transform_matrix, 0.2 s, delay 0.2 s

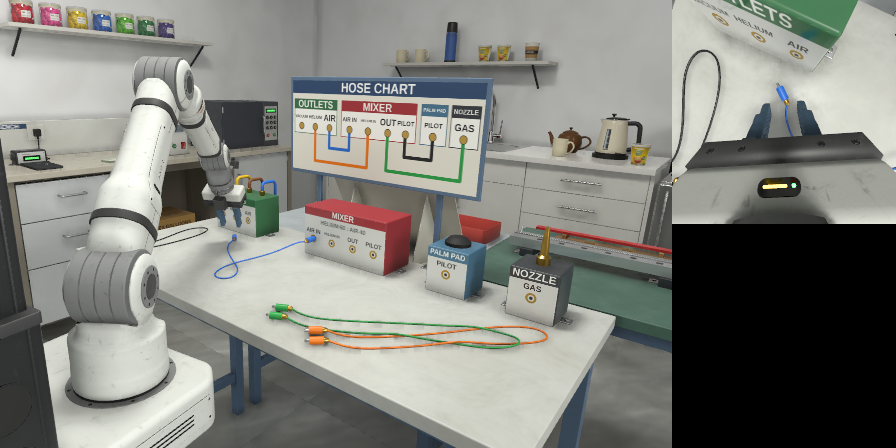R 677 301 66, 40 14 -90, 33 -94 0, 37. Base. Camera -392 -636 450, 85 46 -27, 49 -87 2
matrix: 0.854 0.328 0.404 0.677 0.297 -0.945 0.139 0.301 0.427 0.001 -0.904 0.066; gripper: 0.037
base: 0.000 0.000 0.000

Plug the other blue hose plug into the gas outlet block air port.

matrix: 0.852 0.332 0.405 0.682 0.299 -0.943 0.145 0.306 0.430 -0.002 -0.903 0.053
